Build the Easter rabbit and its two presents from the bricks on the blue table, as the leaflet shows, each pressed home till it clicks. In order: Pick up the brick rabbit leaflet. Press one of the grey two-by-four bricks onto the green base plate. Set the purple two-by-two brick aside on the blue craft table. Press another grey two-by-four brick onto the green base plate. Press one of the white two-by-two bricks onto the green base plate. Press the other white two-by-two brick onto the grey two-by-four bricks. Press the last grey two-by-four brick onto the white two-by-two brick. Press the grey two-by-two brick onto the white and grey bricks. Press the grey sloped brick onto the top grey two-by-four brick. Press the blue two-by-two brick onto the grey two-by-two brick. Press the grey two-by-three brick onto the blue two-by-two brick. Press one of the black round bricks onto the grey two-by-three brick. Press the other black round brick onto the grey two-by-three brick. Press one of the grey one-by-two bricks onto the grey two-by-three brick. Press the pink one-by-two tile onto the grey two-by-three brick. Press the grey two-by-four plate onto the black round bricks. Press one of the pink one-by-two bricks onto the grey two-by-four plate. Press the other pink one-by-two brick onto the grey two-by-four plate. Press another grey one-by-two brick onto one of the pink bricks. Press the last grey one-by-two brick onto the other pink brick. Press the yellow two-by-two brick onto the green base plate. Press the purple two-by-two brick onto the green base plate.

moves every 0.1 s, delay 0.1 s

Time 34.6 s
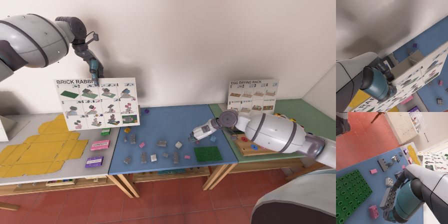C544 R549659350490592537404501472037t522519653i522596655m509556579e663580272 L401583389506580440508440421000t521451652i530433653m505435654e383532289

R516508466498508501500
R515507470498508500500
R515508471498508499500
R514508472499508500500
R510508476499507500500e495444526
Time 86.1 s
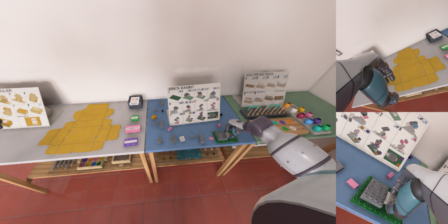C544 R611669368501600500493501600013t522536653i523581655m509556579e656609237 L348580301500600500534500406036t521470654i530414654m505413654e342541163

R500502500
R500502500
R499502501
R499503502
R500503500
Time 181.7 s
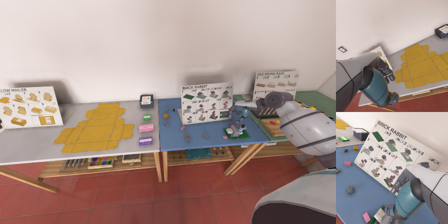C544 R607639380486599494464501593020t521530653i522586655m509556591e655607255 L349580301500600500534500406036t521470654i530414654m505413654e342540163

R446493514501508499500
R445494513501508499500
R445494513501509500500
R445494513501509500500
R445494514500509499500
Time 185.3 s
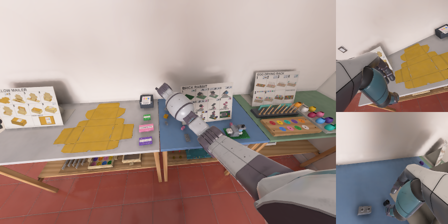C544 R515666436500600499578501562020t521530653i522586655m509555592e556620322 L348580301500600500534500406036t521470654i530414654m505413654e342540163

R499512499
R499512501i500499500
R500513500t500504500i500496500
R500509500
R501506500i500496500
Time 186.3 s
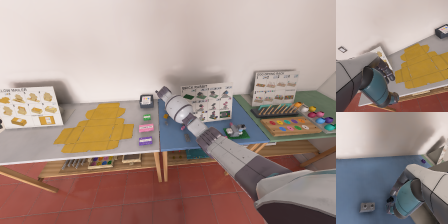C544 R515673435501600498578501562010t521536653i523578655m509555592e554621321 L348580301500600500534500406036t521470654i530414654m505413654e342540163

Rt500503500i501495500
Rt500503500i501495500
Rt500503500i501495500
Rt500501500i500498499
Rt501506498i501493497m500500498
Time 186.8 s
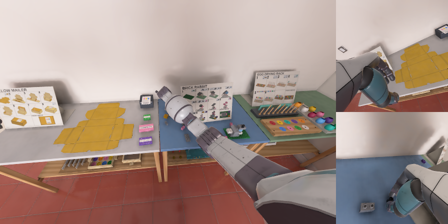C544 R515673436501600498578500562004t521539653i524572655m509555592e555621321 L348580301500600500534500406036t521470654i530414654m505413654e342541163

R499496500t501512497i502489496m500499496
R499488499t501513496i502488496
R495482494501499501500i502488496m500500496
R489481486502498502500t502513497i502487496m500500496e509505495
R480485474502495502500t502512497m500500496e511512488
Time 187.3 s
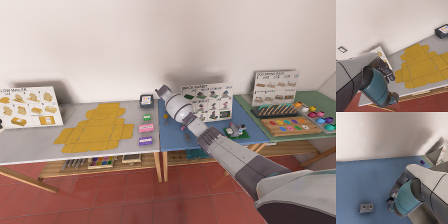C544 R514668434500600499578501563002t521541652i525571655m509554587e556622320 L348580301500600500534500406036t521470654i530414654m505413654e342540163

R474486466503493503500m500500496e512518483
R473491457503491503500
R476492451503490504500m500500496
R486491448503490504500
R500491446502490504500e535521469
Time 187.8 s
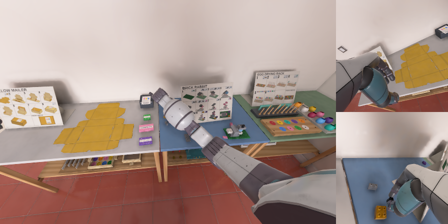C544 R503662415494600505568500573002t521541653i525571655m509554581e565633308 L348580301500600500534500406036t521470654i530414654m505413654e342540163

R518491451501491502500m500501498e544516471
R534491459500494501500e548510473
R545491469499496501500e548505476
R551490476e548500479
R554491481498500500500e546496481
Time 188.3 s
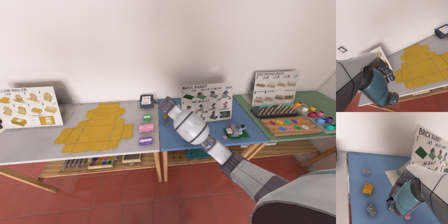C544 R516656395491599508560500580002t521541653i525571655m509555579e589638295 L348580301500600500534500406036t521470654i530414654m505413654e342541163

R555491484498502499500e543494482
R556491488498503498500e541492483
R556492489498503498500e540491483
R556492490498504499500t503512496m500501500e539489483
R557492491498504499500
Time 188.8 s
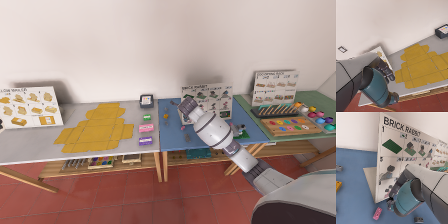C544 R543652388492600506562500578002t521541653i525571655m509555579e610635286 L348580301500600500534500406036t521470654i530414654m505413654e342541163

R557493492498505498500
R556493493498506498500
R556493493498507498500
R556493493498507498500e531485483
R556493493499508498500e530484483
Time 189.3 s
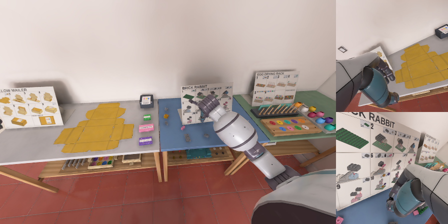C544 R572648384495600504570501572003t522541652i525571655m509556579e626629277 L348580301500600500534500406036t521470654i530414654m505413654e342541163

R557494494499509498500
R557494494498509498500
R556494494498509498500
R556494494498510498500
R556495494498511498500e518488486
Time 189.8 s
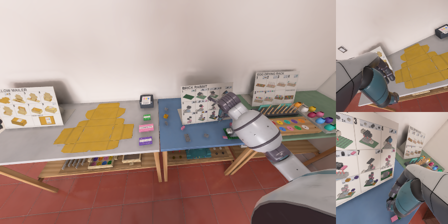C544 R600645381497600502580501561003t522541652i525571655m509556579e638623268 L348580301500600500534500406036t521470654i530414654m505413654e342541163

R555495495498511498500e517488488
R552495495499510498500e514489489
R546497495499509499500e510493491
R539496496499509499500e508494494
R529500497499507499500
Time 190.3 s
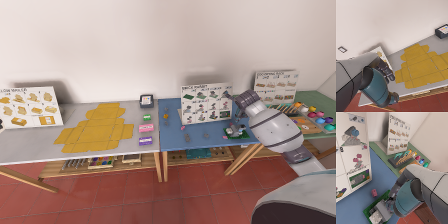C544 R626642378499600500589501546003t522541652i525571655m509556579e644618263 L348580301500600500534500406036t521470654i530414654m505413654e342541163

R517503499500505499500
R508507500
hold
Rt503512497
R500499500500500499500
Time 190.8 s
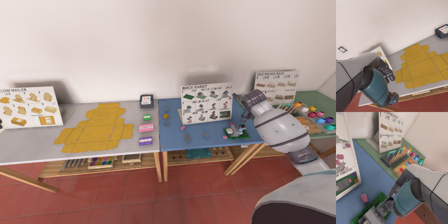C544 R632644378500600500591500540003t522541652i525571655m509556579e645618261 L348580301500600500534500406036t521470654i530414654m505413654e342540163

hold
R500501500
R501504501
R502507502
R502510501
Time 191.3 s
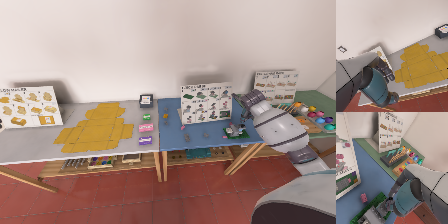C544 R633644378500600500591500540003t522540653i525571655m509556579e645618262 L348580301500600500534500406036t521470654i530414654m505413654e342540163

R501512500
R500511499
R500507499
R500504498
R500503498
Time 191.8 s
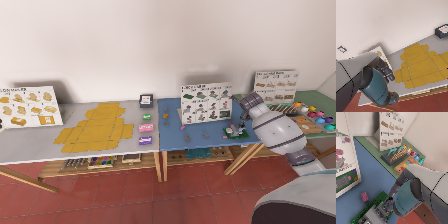C544 R633649378500600500592500540003t522540653i525571655m509556579e644620260 L348580301500600500534500406036t521470654i530414654m505413654e342540163

R499502498
R499502499
R500502500
R502501500
R501501500
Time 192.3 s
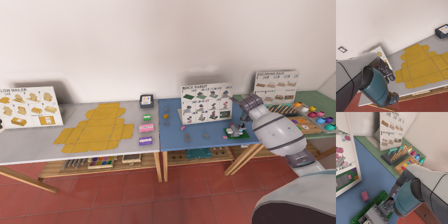C544 R633650377500600500591500540003t522540653i525571655m509556579e644620259 L348580301500600500534500406036t521470654i530414654m505413654e342540163

R500502500
hold
R500503500
hold
hold
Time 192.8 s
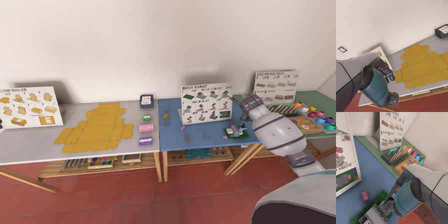C544 R633650377500600500591500540003t522540653i525571655m509556579e644620259 L348580301500600500534500406036t521470654i530414654m505413654e342540163

hold
R500502500
R499503500
R499504500
R500504500
hold
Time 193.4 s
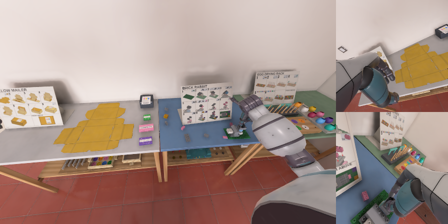C544 R633651378501600500592500540003t522540653i525571655m509556579e643620259 L348580301500600500534500406036t521470654i530414654m505413654e342541163

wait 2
R500502500t502506498i501494498
R501501500t500501500i500500501
Rt500499500i500501500
hold
R500501500t500499500i500501499
R500500500
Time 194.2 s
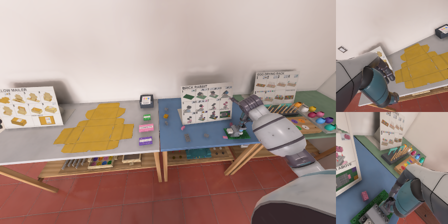C544 R633651377500600500591500540006t522538653i525572655m509556579e643620259 L349580301500600500534500406036t521470654i530414654m505413654e342540163

Rt500495500i499506500m500500501
Rt500494500i499508500m500499506
Ri499507500m500500507
Rt500499500m500500507
R500495500t499502500i499501500m500500504
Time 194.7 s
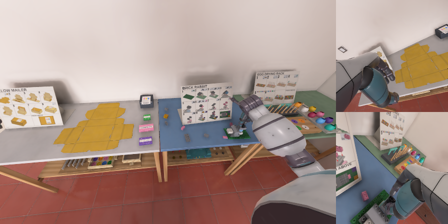C544 R633651377500600500591500540015t522532653i524580655m509556585e643620259 L348580301500600500534500406036t521470654i530414654m505413654e342540163

R500487500t499503500m500500503e504493504
R498479500500498500500t500502500m499500503
R496474501500495500500
R487474502499490500500t500496500i499505500m500500502
R474476504500485500500t500492500i499508500m500500502
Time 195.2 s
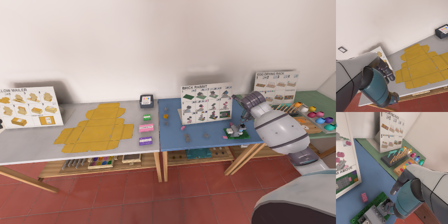C544 R632643378501600500590500544013t521535653i523581655m508555590e646617261 L348580301500600500534500406036t521470654i530414654m505413654e342541163

R460484506500482500500t500491500i499509500e504492509
R450491507500481500500m500499502e500495513
R445496509500482500500e496498517
R443501509500482501500e492501517
R443504509500482501500
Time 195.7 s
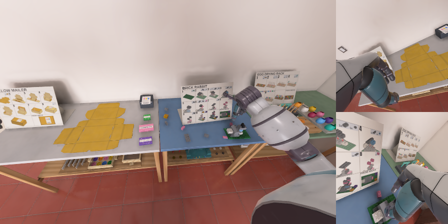C544 R610636381502600500572499569027t521526653i522591655m509555593e646614268 L348580301500600500534500406036t521470654i530414654m505413654e342540163

R442504509500482501500
R442505509500482501500
R442505510500482502500
R442506510500482502500
R442506510500482501500e481507522
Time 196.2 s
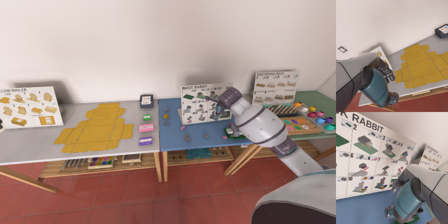C544 R581639385501600499548500588027t521526653i522591655m509555593e638618278 L348580301500600500534500406036t521470654i530414654m505413654e342540163

R442506509500481501500
R442506509500481501500
R442507509500481502500
R442506509500482501500
R442506510500482501500
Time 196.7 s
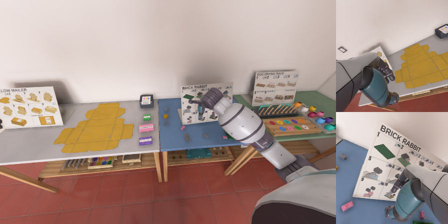C544 R553642390501600499517501598027t521526653i522591655m509555593e626622289 L348580301499600500534500406036t521470654i530414654m505413654e342540163

R442507510500482501500
R442508509500482502500e472506521
R443508509501483501500
R444511509501483501500
R444515509500482501500
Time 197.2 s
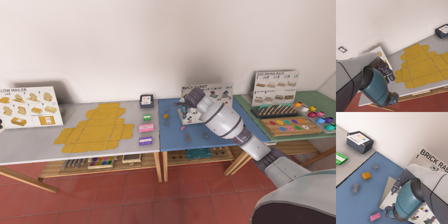C544 R524645394502600499487501599027t521526653i522591655m509555593e610625300 L348580301499600500534500406036t521470654i530414654m505413654e342540163

R448520509500482501500
R454525508500483501500
R465530506500484502500
R477532504501487502500
R489530502501491501500
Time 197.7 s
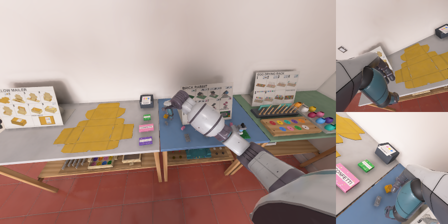C544 R502657397501600498459502591027t521526653i522591655m509555593e599627304 L349580301500600500534500406036t521470654i530414654m505413654e342540163

R495526500500495501500
R498517500500497501500
hold
R500502500
hold
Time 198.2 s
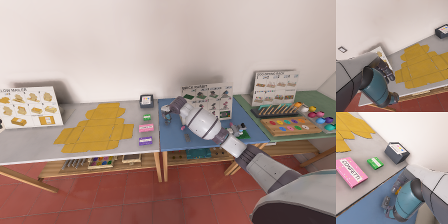C544 R500666397501600499452501588027t521526653i522591655m509555593e599629303 L348580301500600500534500406036t521470654i530414654m505413654e342540163

hold
R500504500
R500508500
R500512500500501500500
R500514500t500502500i500498500
R500513500t500505500i500495500
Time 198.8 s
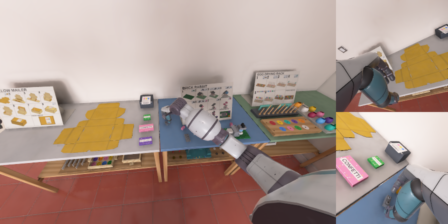C544 R500669397500600499453501588027t521526653i522591655m509555593e598630301 L348580301500600500534500406036t521470654i530414654m505413654e342540163

R500511500t500509500i501491500
Rt500510500i501490500
R500503500t500510500i501489500
R500500500t500498500i500499500
Rt501505498i501493497m500500498
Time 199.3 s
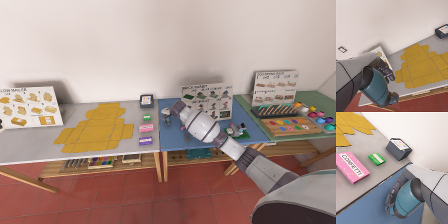C544 R500673397500600499453501588014t521534654i523582656m509555593e598631301 L348580301500600500534500406036t521470654i530414654m505413654e342540163

Rt501513496i502485495m500499496
Rt502519495i503482495
Ri503483495m500500496
Rt502519495i503482495m500500496
Rm500500496
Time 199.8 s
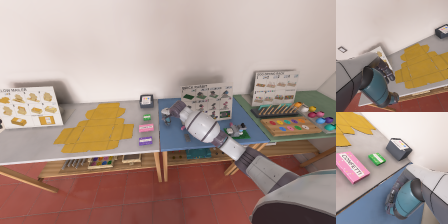C544 R500673397500600499453501588013t521534653i524580654m509554588e598631300 L348580301500600500534500406036t521470654i530414654m505413654e342540163

R500496500m500500496
R500488500
R502478500m500500496e506492506
R504470499500501500500e508490507
R511465498500502500500m500501497
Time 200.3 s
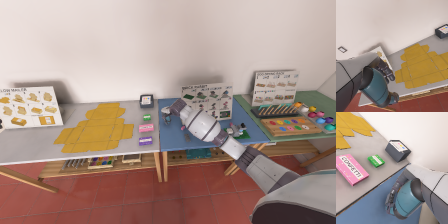C544 R500667397500600499453501588013t521534653i524580655m509554582e600628302 L348580301500600500534500406036t521470654i530414654m505413654e342540163

R519463496500503500500
R530463495500504500500
R539467493500504500500
R547473492499505500500
R552479491499505500500
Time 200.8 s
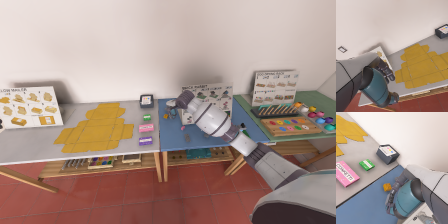C544 R513649395500600500459500591013t521534653i524580655m509555580e613622301 L348580301500600500534500406036t521470654i530414654m505413654e342541163

R554484491499504500500
R555488490499504500500
R554490490499504500500
R554491490499505499500t503519495m500501499
R555492491499505499500
